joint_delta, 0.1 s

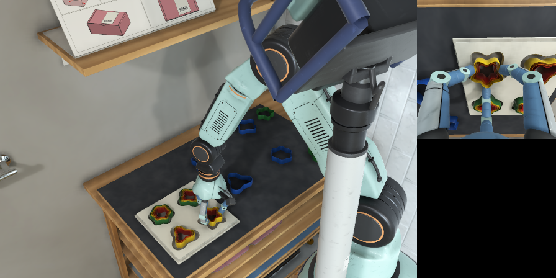R joints -17 28 122 -3 25 -40, 388 121 905, 0 0 -100, 51 86 0, 48, tips 0 -32 146, 29 16 146, -27 15 146. Torso joints 312. Base. Camera -254 628 1823, 62 -49 -62, -64 -77 -3

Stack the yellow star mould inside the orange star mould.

R501500501500499503485t500503499i496498499m504498499 B500500500
